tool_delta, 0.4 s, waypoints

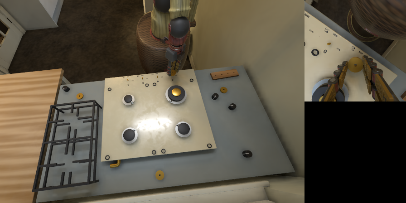R 95 649 501, 0 100 0, 72 0 69, 38. Base. Camera 747, -3 91 42, 100 4 0

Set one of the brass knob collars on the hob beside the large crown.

R499500501500500500492 B500500500
